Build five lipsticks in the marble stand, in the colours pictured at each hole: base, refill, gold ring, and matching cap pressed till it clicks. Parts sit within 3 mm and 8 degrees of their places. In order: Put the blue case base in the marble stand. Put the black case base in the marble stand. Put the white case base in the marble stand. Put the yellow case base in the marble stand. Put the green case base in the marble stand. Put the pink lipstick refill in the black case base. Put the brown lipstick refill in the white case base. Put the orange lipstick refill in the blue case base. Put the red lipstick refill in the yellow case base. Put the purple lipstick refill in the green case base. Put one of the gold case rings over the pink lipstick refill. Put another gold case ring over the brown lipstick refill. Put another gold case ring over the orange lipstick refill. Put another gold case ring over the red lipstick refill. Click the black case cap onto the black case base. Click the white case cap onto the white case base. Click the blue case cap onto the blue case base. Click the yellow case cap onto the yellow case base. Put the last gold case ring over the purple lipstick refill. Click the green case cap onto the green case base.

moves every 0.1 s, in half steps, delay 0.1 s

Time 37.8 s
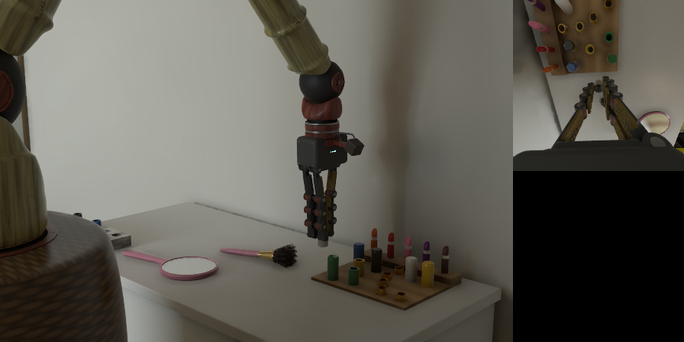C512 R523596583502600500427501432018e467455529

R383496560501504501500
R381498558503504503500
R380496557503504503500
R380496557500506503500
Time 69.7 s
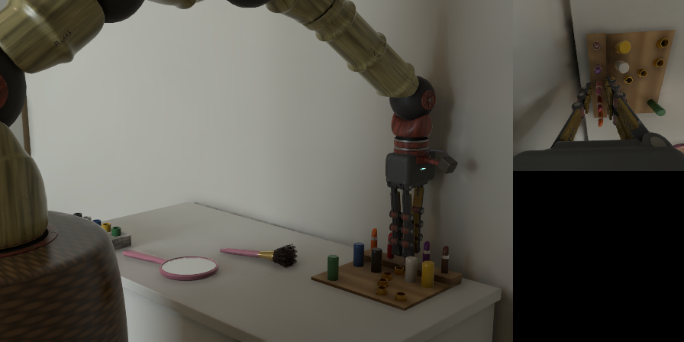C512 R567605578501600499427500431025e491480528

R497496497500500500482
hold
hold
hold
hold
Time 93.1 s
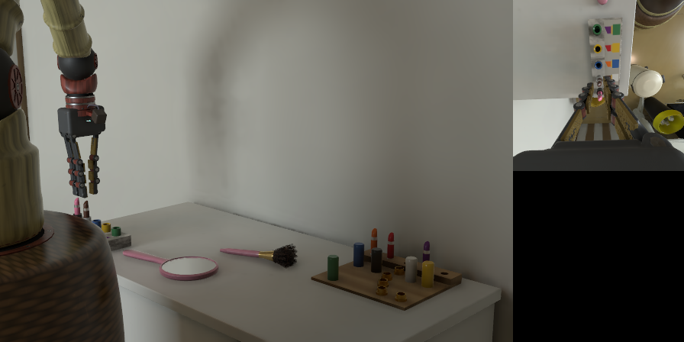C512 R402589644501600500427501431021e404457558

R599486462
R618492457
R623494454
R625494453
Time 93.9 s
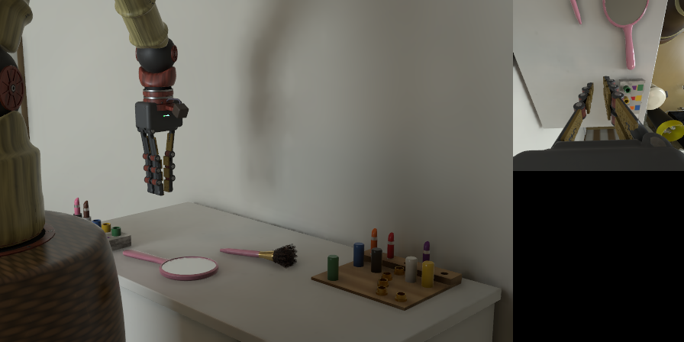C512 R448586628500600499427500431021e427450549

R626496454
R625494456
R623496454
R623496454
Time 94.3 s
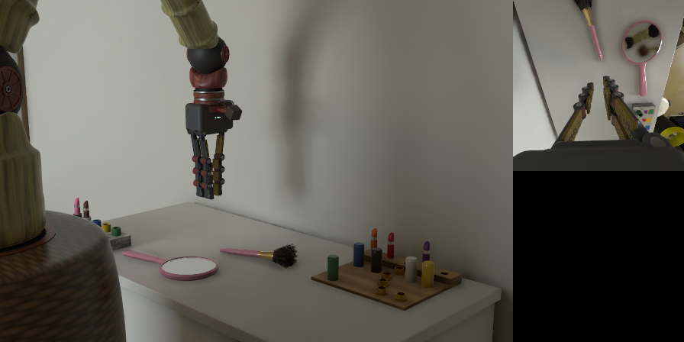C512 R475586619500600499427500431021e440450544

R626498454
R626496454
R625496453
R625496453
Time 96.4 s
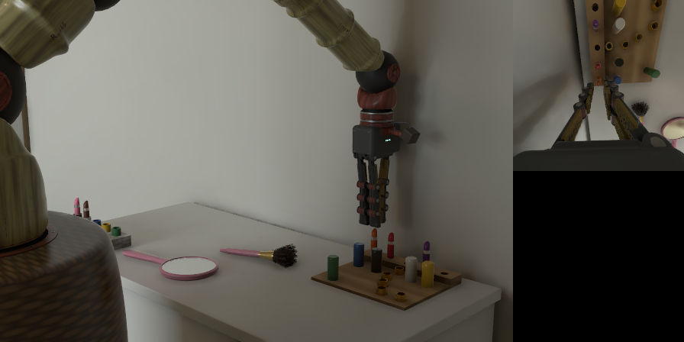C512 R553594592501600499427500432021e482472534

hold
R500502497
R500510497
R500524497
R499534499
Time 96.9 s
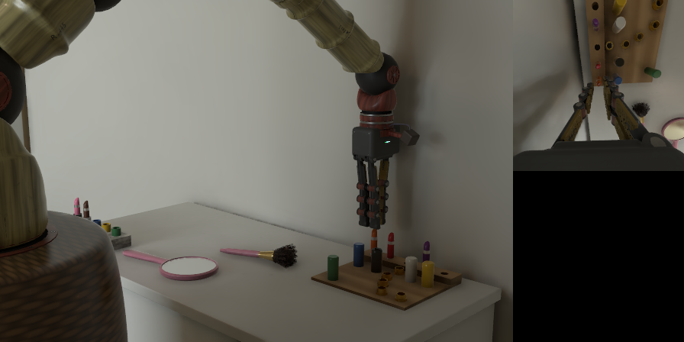C512 R553595592501600499427500431021e482473534

R497536497
R497530497
R500518497
R498510496
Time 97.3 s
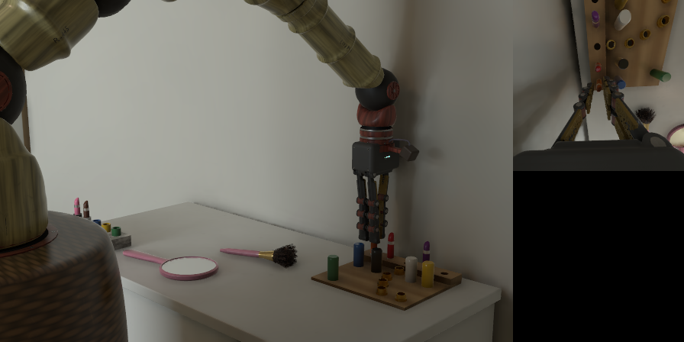C512 R553602592501600499427500431021e483477535

R498502496
hold
hold
hold
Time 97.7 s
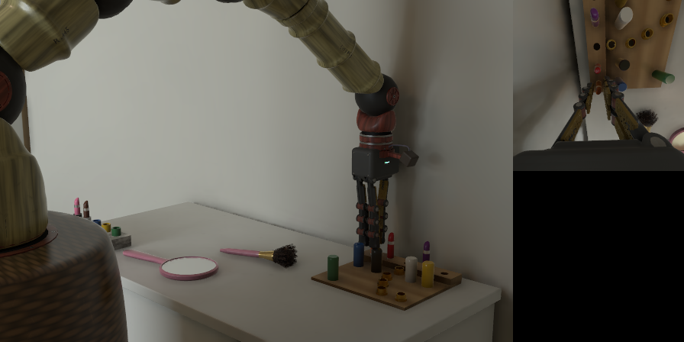C512 R553604592501600499427500431021e484478535

R499498499500500500486
hold
hold
hold
hold
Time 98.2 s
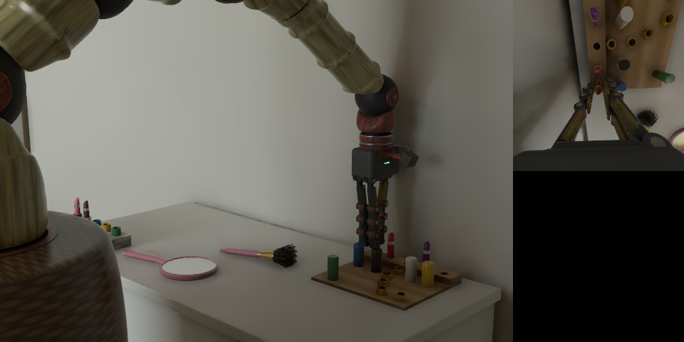C512 R553605592501600499427500431020e484479535

hold
hold
hold
R500488497500500500504
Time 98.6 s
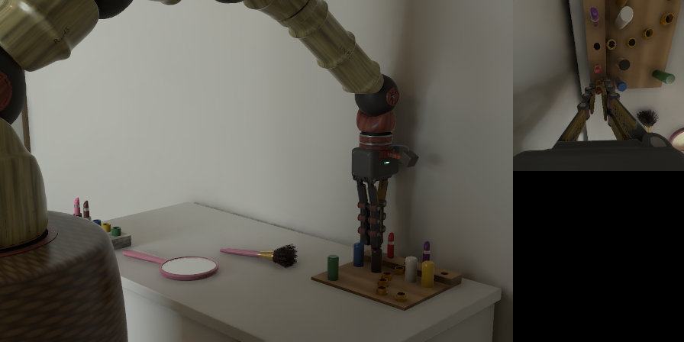C512 R553605592501600499427500431010e484479535

R500476497
R499458499
R493444499
R476440505
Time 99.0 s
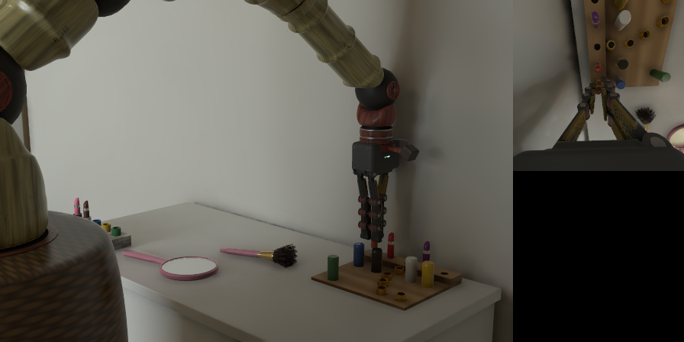C512 R553602592501600499427500431010e483476535

R451450514
R420466523500500500500
R392478533
R378486536
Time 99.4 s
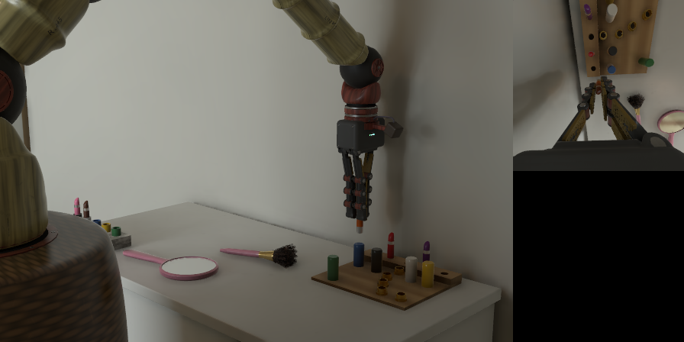C512 R543591595501600499427500431010e476466535

R374494537
R375496539
R376498537
R375496536
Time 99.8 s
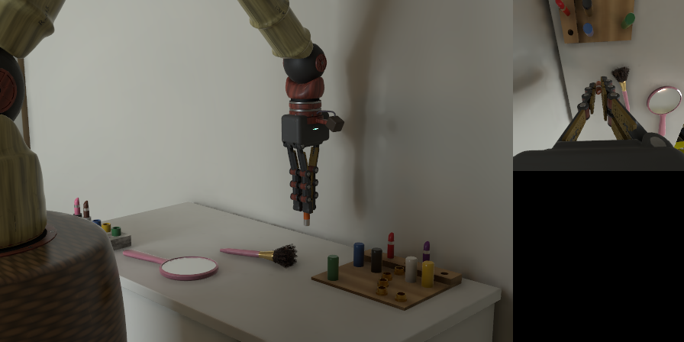C512 R517590603502600499427501431010e462457538

R375496536
R374496537
R374498537
R375496536
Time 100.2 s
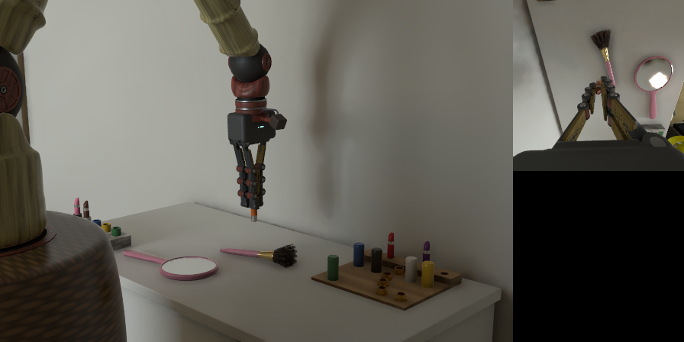C512 R490590612502600499427501431010e448453542

R375496536
R375498536
R375496539
R375496539
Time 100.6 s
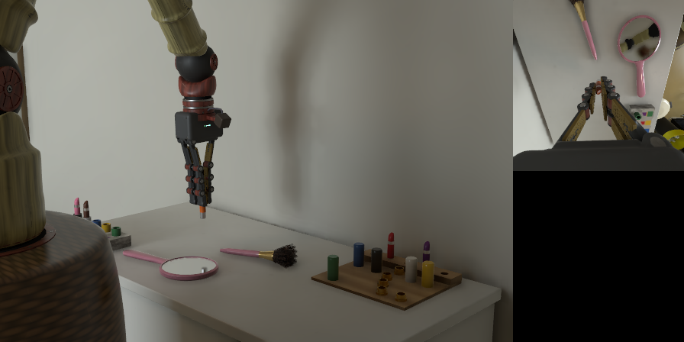C512 R464590620502600499427501431010e435451546

R375496536
R375496536
R375494536
R378496536
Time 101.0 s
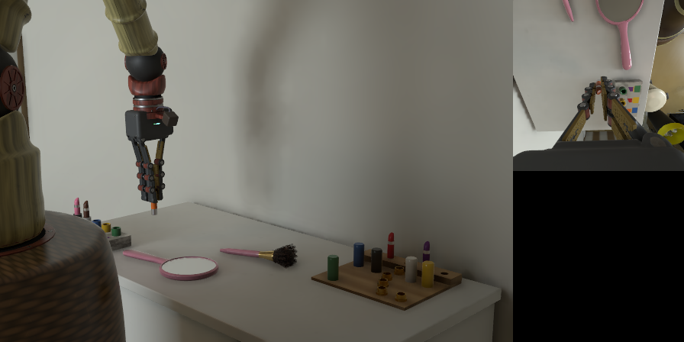C512 R437590628502600499427501431010e421451550

R385496534
R402502528
R427508522
R456516511
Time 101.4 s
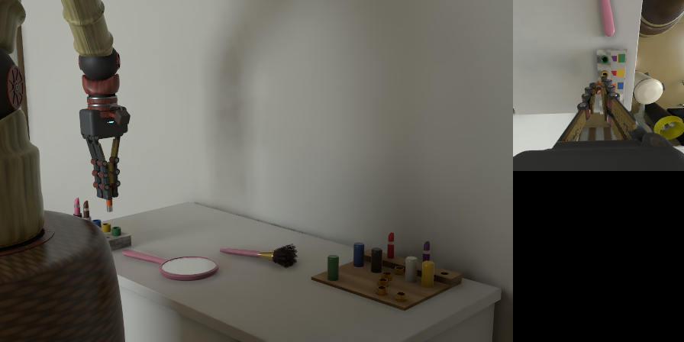C512 R413590635502600499427501431010e409453554

R482514505
R496508499
R500502497501500501500
hold
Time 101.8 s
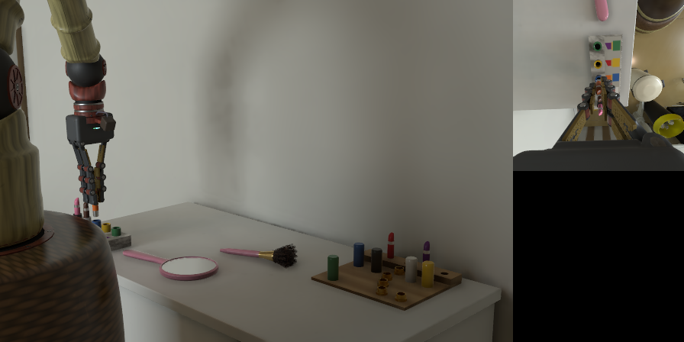C512 R407594637501600499427500431010e406456557

R500496497
hold
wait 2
R501496496
hold
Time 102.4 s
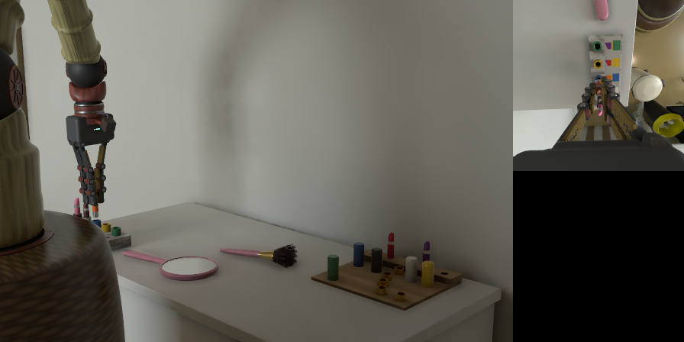C512 R407594637501600500427500431010e406456557

hold
hold
R500498497
R500502497
R500506497
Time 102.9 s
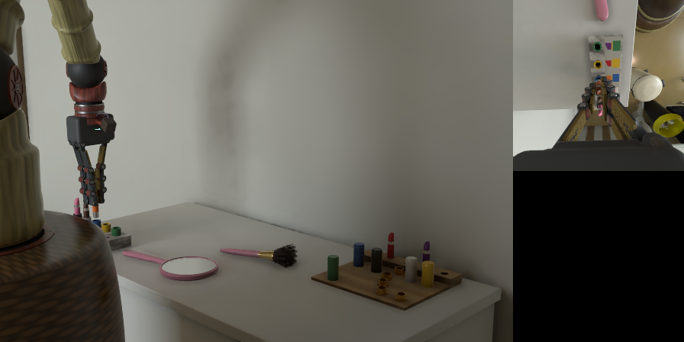C512 R407594637501600500427500431010e406456557

R500506497
R500506497
R500506497
R501508496
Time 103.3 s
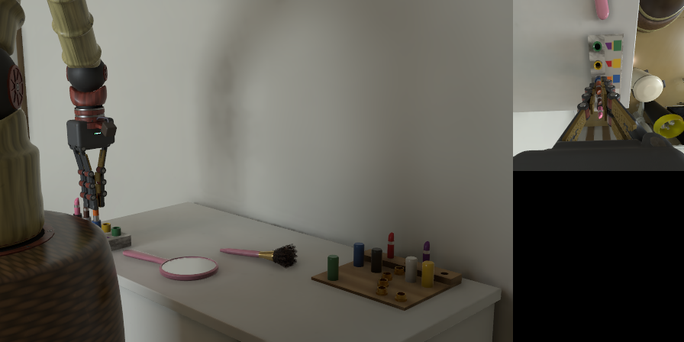C512 R407596637501600499427500431010e406458557

R500506497
R500506497
R500508497
R500508497
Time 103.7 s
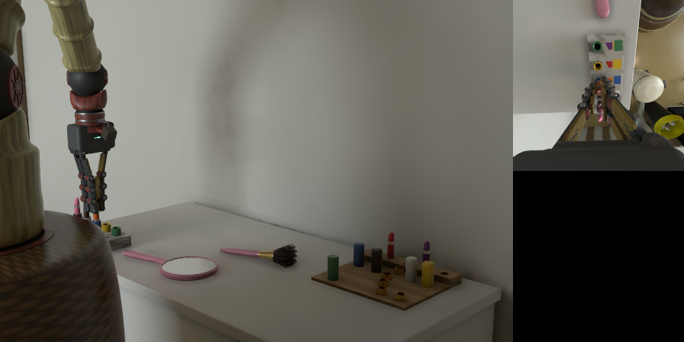C512 R407598637501600500427500431010e406459558

R500508497
R500506497
R500508497
R500504497
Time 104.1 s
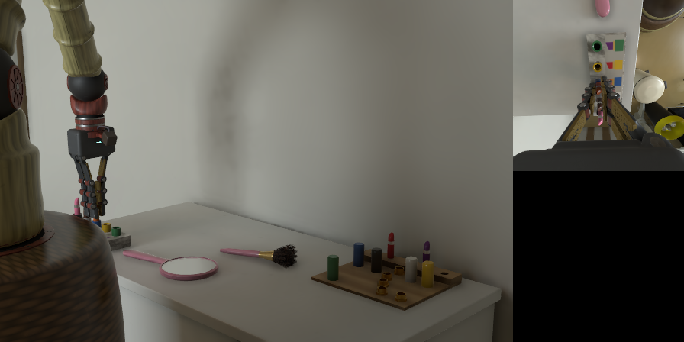C512 R407601637501600499427500431010e406460559

hold
R500496497
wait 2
R500496497500500500511
hold
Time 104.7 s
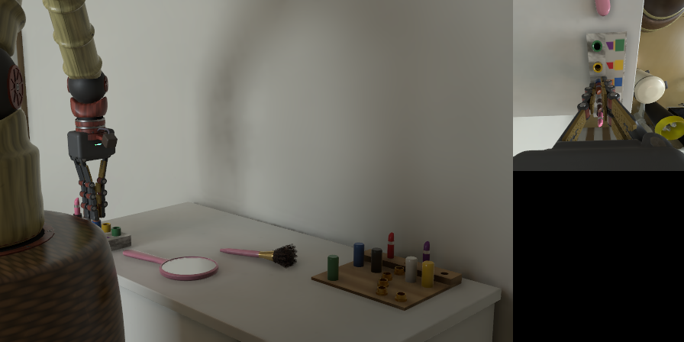C512 R407602637501600500427500431010e406461559

hold
hold
hold
hold
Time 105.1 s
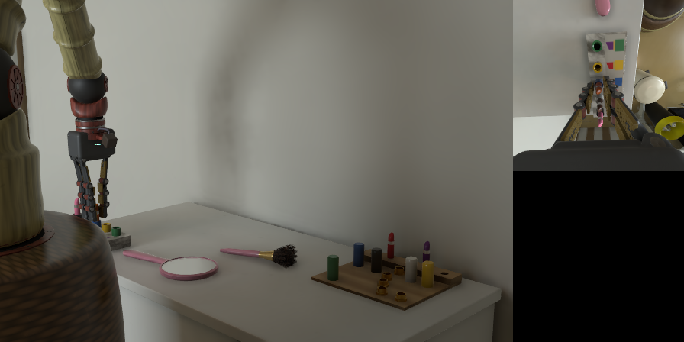C512 R407602637501600499427500431021e406461559

R500488497
R500476497
R500458497
R500438497
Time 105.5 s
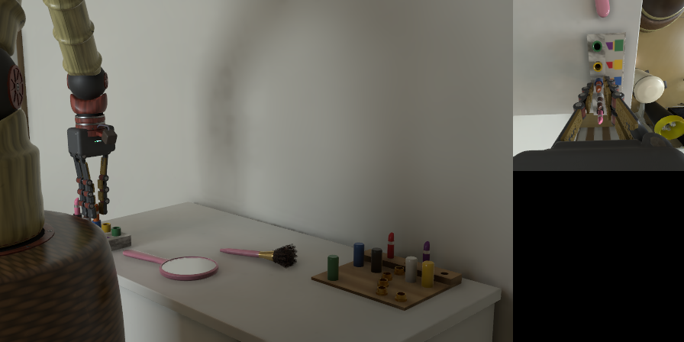C512 R407599637501600500427500431022e406460559

R511434494
R529448486
R557472477
R587488469
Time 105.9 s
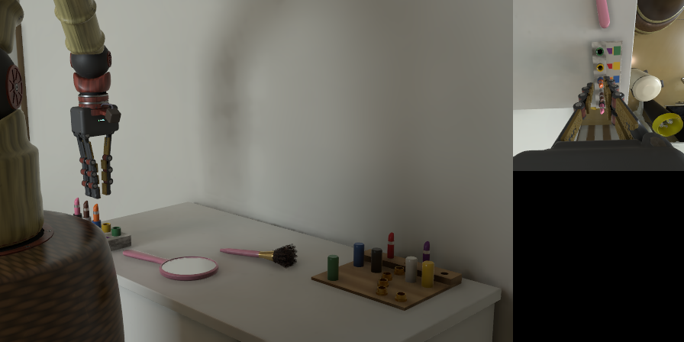C512 R410589636501600500427501431022e408453554

R609496460
R619496456
R622496453
R623496454
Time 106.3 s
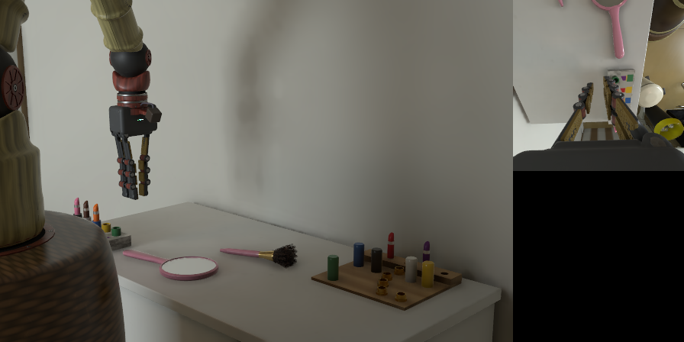C512 R434588628500600500427500431022e419450550

R625498453
R623496454
R623496454
R623496454
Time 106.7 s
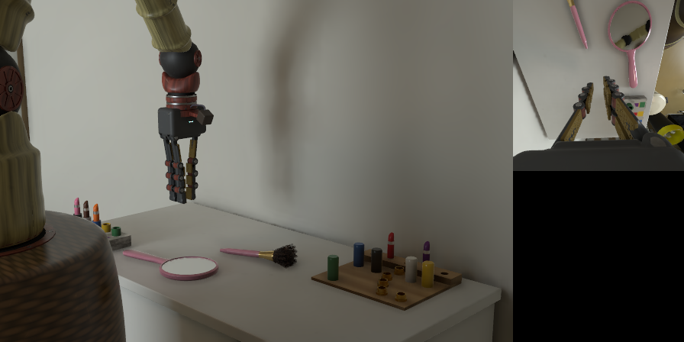C512 R461588619500600500427500431022e432448545

R625496456
R625496456
R623496454
R625498453
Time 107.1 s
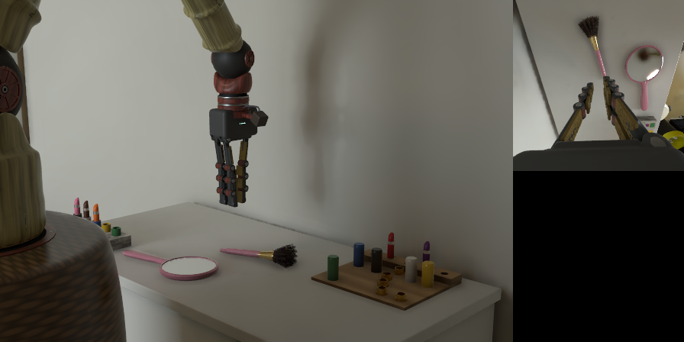C512 R487588610500600500427500431022e445450541

R623496454
R623496454
R623496454
R623496454
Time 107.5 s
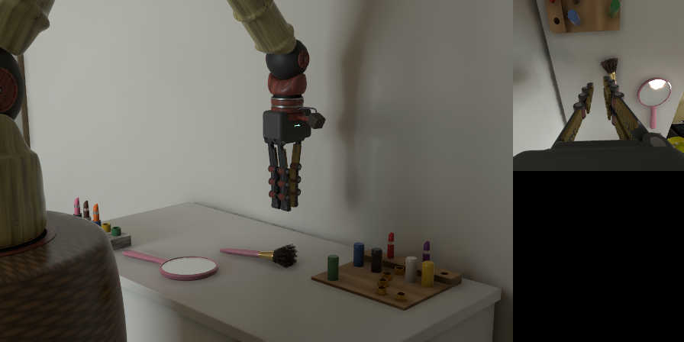C512 R514588600500600500427500431022e459453537

R623496454
R623496454
R619500456
R615502457
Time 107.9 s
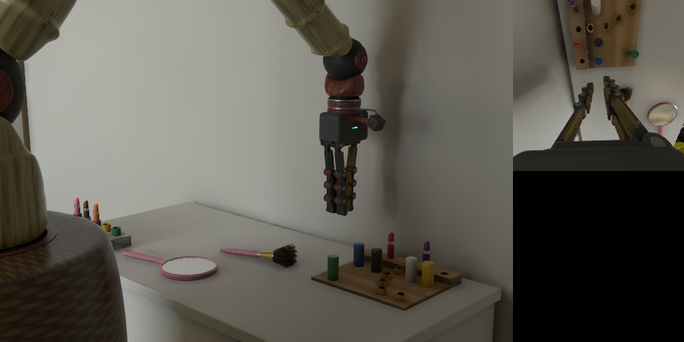C512 R540588591500600500427499431022e473460532

R595510464500500497500
R569520474
R539524485
R515518493
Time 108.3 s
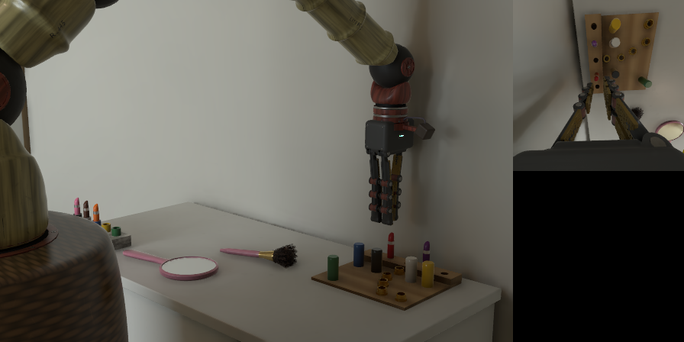C512 R559591585500600499427499431022e484470530

R503508497
hold
hold
hold
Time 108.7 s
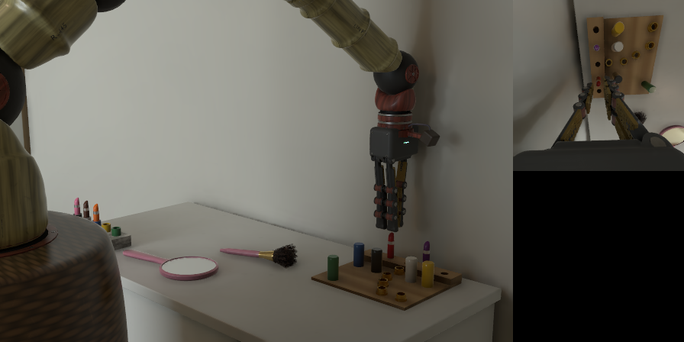C512 R560594584501600499427500431022e485473530

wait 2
R497496500
hold
R496498499
hold
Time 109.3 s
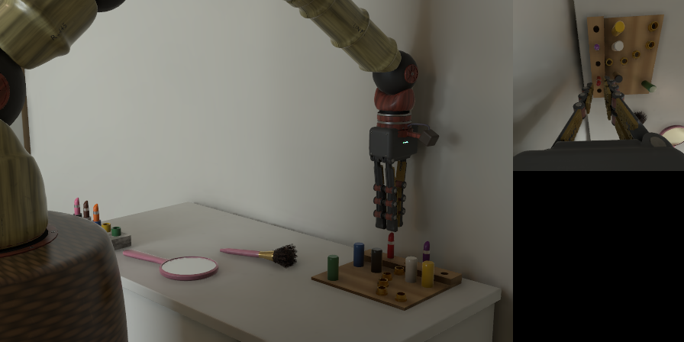C512 R560594585501600499427500431022e485473530

R499496499
hold
R499500499
R499506499
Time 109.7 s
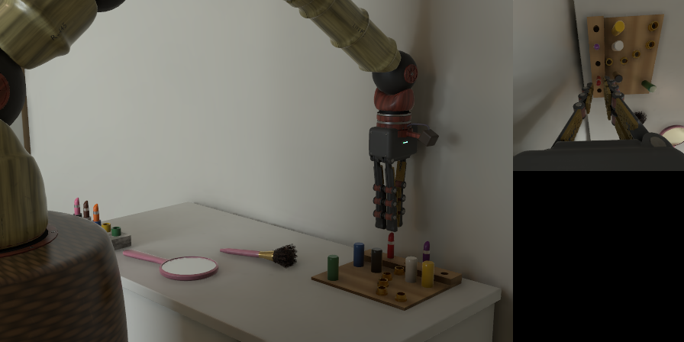C512 R560594585501600499427500431022e485473530

R499516499
R500530497
R497538497
R499534499
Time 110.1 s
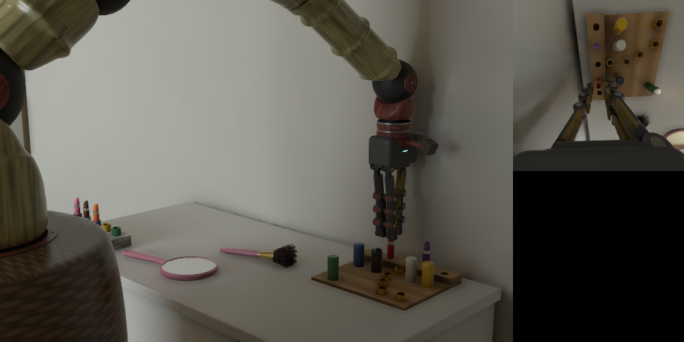C512 R560599585501600499427500431022e486475530

R500522500
R499514499
R497504497
hold
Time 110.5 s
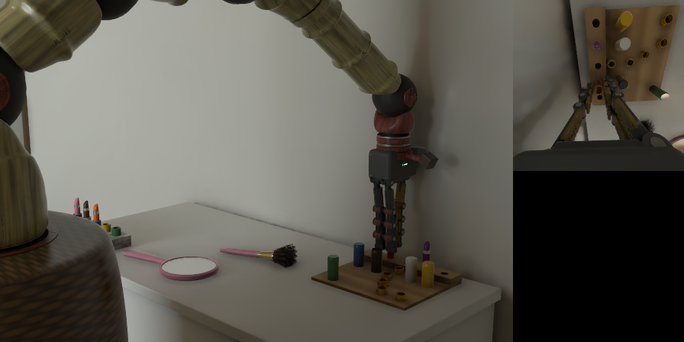C512 R560604585501600499427500431022e487479531

hold
R500498497
hold
R499496499500500500486
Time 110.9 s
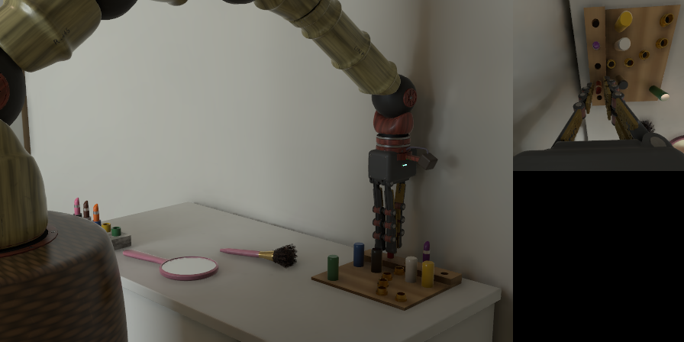C512 R560604585501600499427500431022e487479531

hold
R499496499
hold
hold
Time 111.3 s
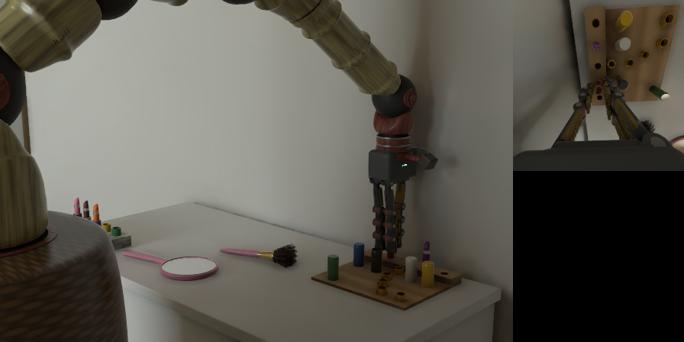C512 R560604585501600499427500431020e487479531

hold
hold
hold
R497488497500500500496
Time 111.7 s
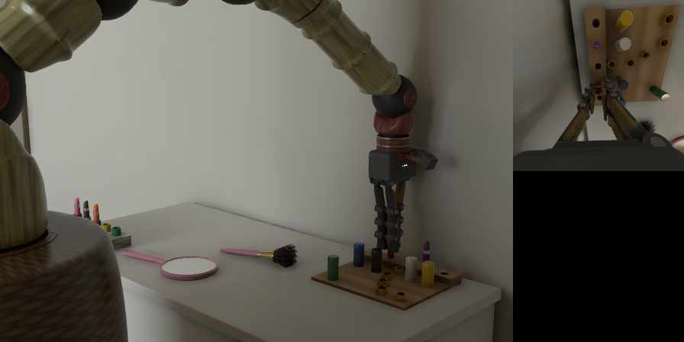C512 R560605585501600499427500431011e487479531

R497478497500500500504
R499460499
R494442500
R478438506
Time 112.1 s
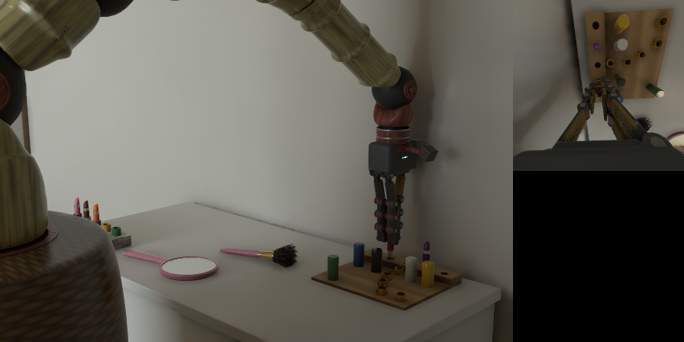C512 R560599585501600499427500431010e487477531

R449448513
R417466523
R392478533
R379488537
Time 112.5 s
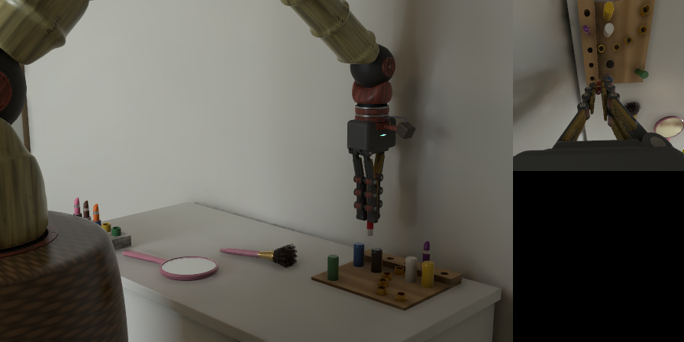C512 R547590589501600500427501431010e479466531

R374494537
R374496537
R374498537
R375498536
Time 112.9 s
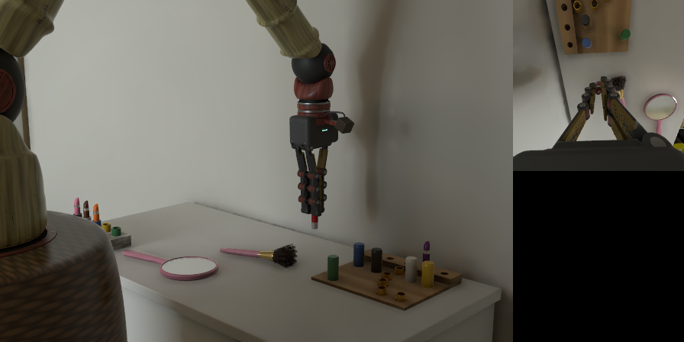C512 R521589597502600499427501431010e465457534

R376496537
R376496537
R375496539
R374498537
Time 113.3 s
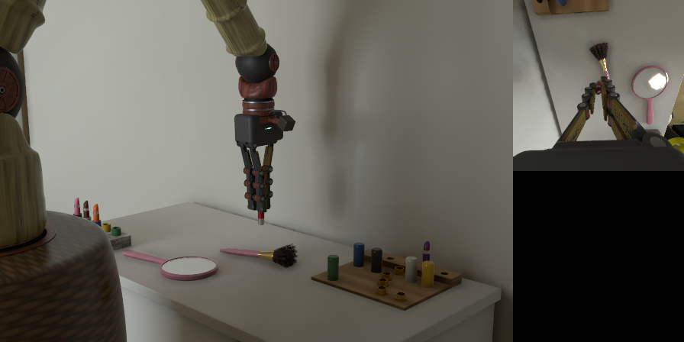C512 R498589604502600499427501431010e452451538

R374496537
R375496536
R375496536
R375498536
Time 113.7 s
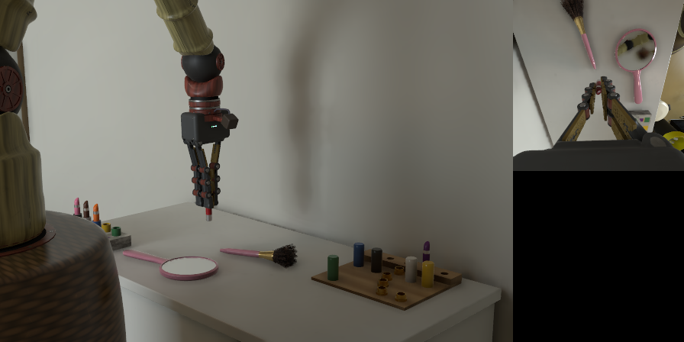C512 R467589614502600499427501431010e438448542

R374496537
R375496539
R374496537
R378496536
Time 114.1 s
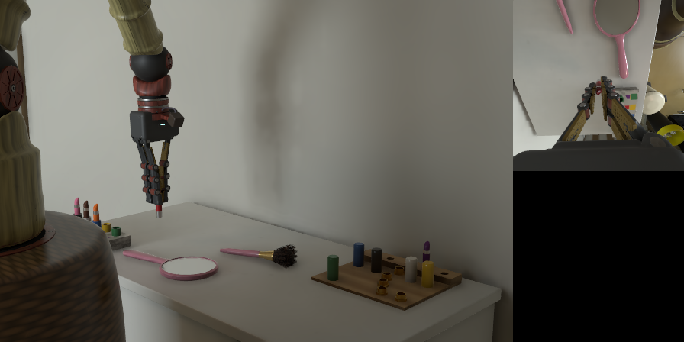C512 R444589621502600499427501431010e425448546

R385496534
R402502528
R427508522
R457514514
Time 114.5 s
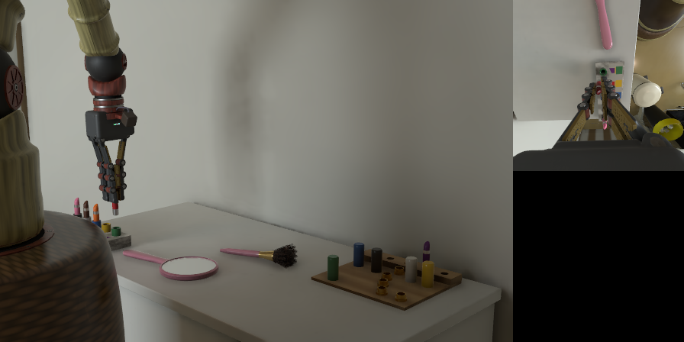C512 R418590629502600499427501431010e412450550

R482514505
R496508499
R500502497501500501500
hold
